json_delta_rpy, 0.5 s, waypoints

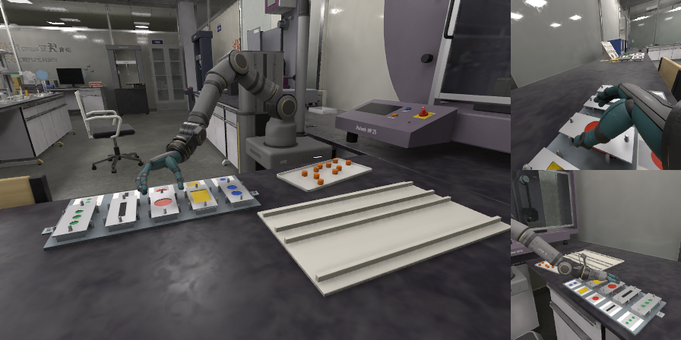R 438 -499 861, 82 -1 -57, 8 -99 13, 68, tips 13 -1 104, 18 79 105, 3 80 105. Base. Camera 1048 -503 1112, -87 34 -35, 37 93 -1

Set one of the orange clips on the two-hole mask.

{"arm": {"position": {"x": 2.9, "y": 72.6, "z": 12.1}, "rotation": {"roll": -1.3, "pitch": 8.9, "yaw": 1.5}, "grip": 0.49, "thumb": {"thumb_x": 0.1, "thumb_y": 16.4, "thumb_z": 0.1}, "index": {"index_x": 0.0, "index_y": -13.5, "index_z": 0.0}, "middle": {"middle_x": 0.0, "middle_y": -15.0, "middle_z": 0.0}}, "base": {"forward": 0.0, "left": -0.1, "turn_left": 0.0}}
